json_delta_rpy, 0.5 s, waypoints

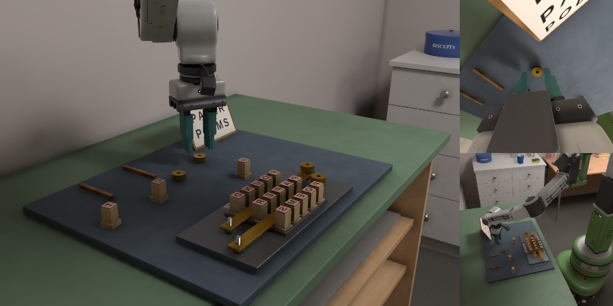R 807 -60 54, 0 0 -100, -59 -81 0, 34. Base. Camera 335 718 385, 43 -83 -36, -89 -46 0

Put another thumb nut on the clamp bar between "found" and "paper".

{"arm": {"position": {"x": -1.5, "y": -0.4, "z": -22.8}, "rotation": {"roll": 0.0, "pitch": 0.0, "yaw": -0.2}}, "base": {"forward": 0.0, "left": 0.1, "turn_left": 0.0}}
